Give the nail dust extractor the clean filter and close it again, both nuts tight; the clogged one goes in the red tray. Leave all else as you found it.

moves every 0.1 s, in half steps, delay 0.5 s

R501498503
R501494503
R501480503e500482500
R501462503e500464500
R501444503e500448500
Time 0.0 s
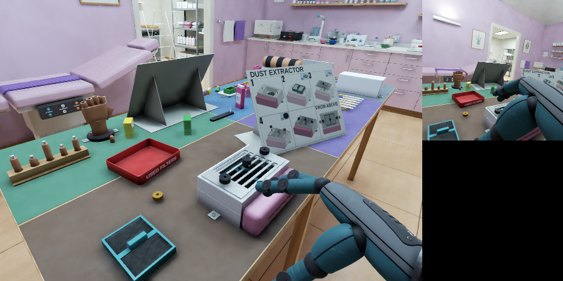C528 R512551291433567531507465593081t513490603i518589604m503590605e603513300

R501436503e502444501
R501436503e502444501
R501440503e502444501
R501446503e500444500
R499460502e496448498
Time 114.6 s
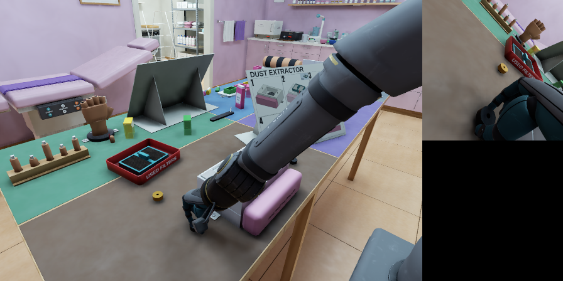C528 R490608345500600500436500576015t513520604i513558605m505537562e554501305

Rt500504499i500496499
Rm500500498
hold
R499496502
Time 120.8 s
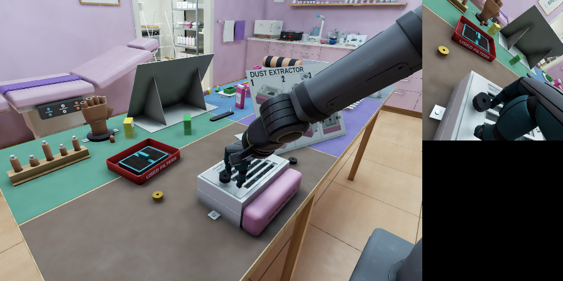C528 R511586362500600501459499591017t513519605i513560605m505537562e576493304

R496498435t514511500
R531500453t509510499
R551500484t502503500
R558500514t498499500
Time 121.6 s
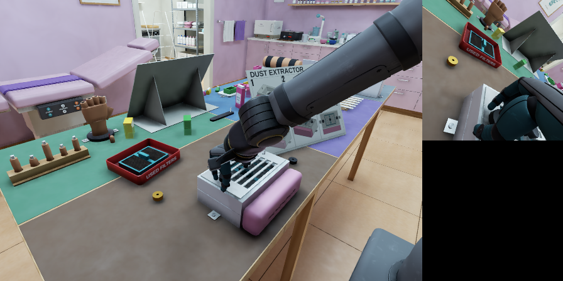C528 R504586355499600501459499591018t516520604i514563606m505537562e574493303

R448500518i499499500
R443500488i500501501
R444498473
R464500452t509505500
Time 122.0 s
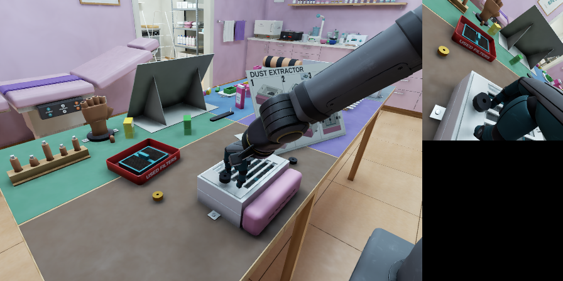C528 R511587362500600501459499591018t513518604i513561605m505537562e576493304

R498500436t512512501
R534500452t507510500
R553498485t501502500
R558500514t499499500
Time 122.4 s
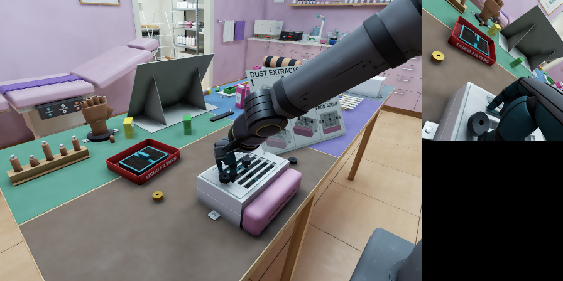C528 R504587363500600500459500591028t503509604i513560606m505537562e570495306

R560502532t498498500
R542502554
R508500567i499487498
R482500561i499494499
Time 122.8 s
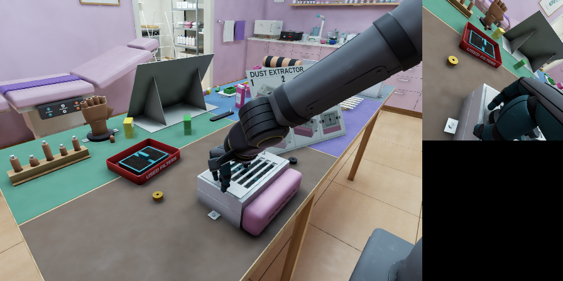C528 R504587355499600501459499591017t515520605i514562606m505537562e574493303

Ri499499500
hold
R500498504i500501500
hold
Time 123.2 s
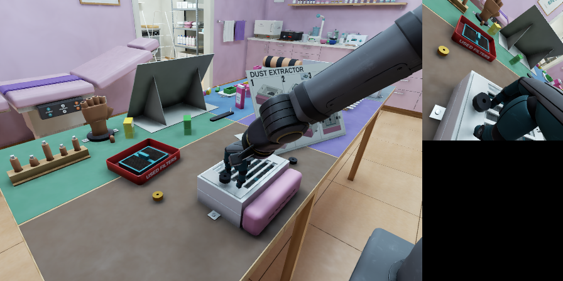C528 R511587362500600501459499591018t513518605i513561606m505537562e576493304

hold
hold
R482498491
R464498479
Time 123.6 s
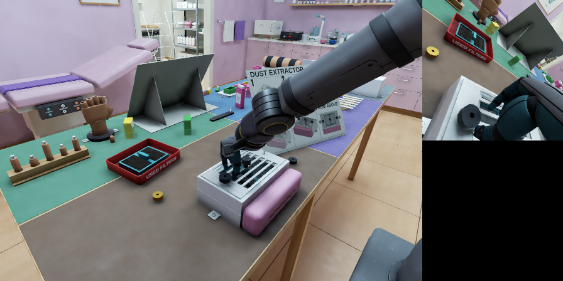C528 R509587367500600501459499591018t513518605i512560605m505537562e573494306

R446500474
R443500470
R463500449t510502500
R494500434t516509501
R532500451t510510499
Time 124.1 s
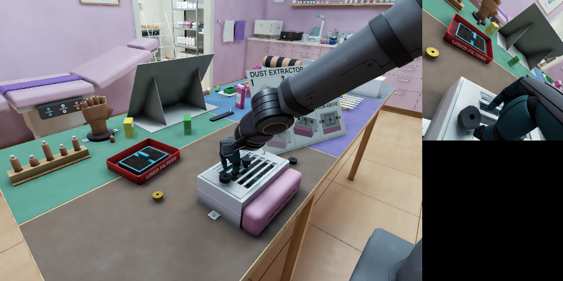C528 R507587366500600501460499591019t507517604i513560605m505537562e572494306

R553500485t502503500
R559500513t498500500
R561502530
R542502554i498492499
